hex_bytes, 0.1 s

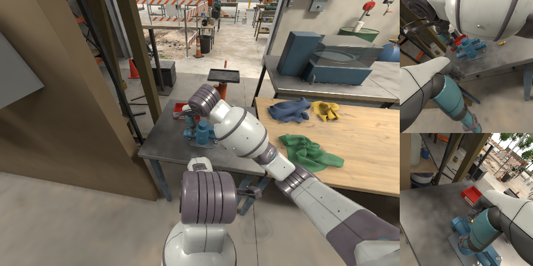R -44 483 514, -1 100 1, -32 -1 95, 24, tips 22 28 153, 22 91 155, 9 54 92. L 8 467 212, 0 100 0, 21 0 -98, 119, tips 21 13 152, 30 -130 154, 6 -130 154. Base. Head -12 45. Camera 623, 0 71 70, 100 0 0

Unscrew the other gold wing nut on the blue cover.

79D8517FA800800800D088008008008057F2800800800800800800800800800800000800800800800800800800800800800800800800800
